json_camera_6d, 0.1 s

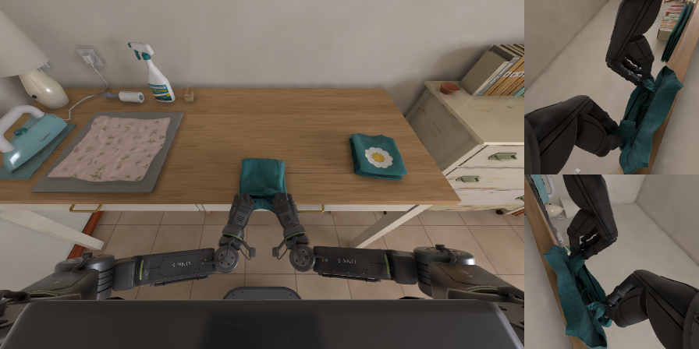R 55 80 639, -2 -42 91, -45 -81 -38, 0, tips 11 34 104, 19 42 106, 3 43 106, -11 38 103, -23 40 92. L -50 82 638, -2 -41 91, -43 82 37, 0, tips 13 -29 104, 18 -41 105, 3 -41 107, -10 -38 103, -24 -40 92. Base. Head 0 54. Camera 1402, 0 -58 -81
{"right": {"position": [0.055, 0.080, 0.639], "rotation": [-0.895, 0.412, 0.172, -0.446, -0.809, -0.383], "gripper": 0.000, "thumb": [0.011, 0.034, 0.104], "index": [0.019, 0.042, 0.106], "middle": [0.003, 0.043, 0.106], "ring": [-0.011, 0.038, 0.103], "little": [-0.023, 0.040, 0.092]}, "left": {"position": [-0.050, 0.082, 0.638], "rotation": [0.902, 0.386, 0.192, -0.431, 0.824, 0.367], "gripper": 0.000, "thumb": [0.013, -0.029, 0.104], "index": [0.018, -0.041, 0.105], "middle": [0.003, -0.041, 0.107], "ring": [-0.010, -0.038, 0.103], "little": [-0.024, -0.040, 0.092]}, "base": [0.000, 0.000, 0.000], "head": [-0.002, 0.950]}

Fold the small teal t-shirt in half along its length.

{"right": {"position": [0.055, 0.086, 0.639], "rotation": [-0.896, 0.408, 0.176, -0.444, -0.808, -0.388], "gripper": 0.000, "thumb": [0.018, 0.068, 0.083], "index": [0.015, 0.022, 0.095], "middle": [0.004, 0.031, 0.099], "ring": [-0.011, 0.038, 0.103], "little": [-0.023, 0.040, 0.092]}, "left": {"position": [-0.051, 0.087, 0.638], "rotation": [0.902, 0.384, 0.198, -0.432, 0.819, 0.377], "gripper": 0.000, "thumb": [0.018, -0.064, 0.084], "index": [0.014, -0.020, 0.094], "middle": [0.005, -0.028, 0.099], "ring": [-0.010, -0.038, 0.103], "little": [-0.023, -0.040, 0.092]}, "base": [0.000, 0.000, 0.000], "head": [-0.002, 0.949]}
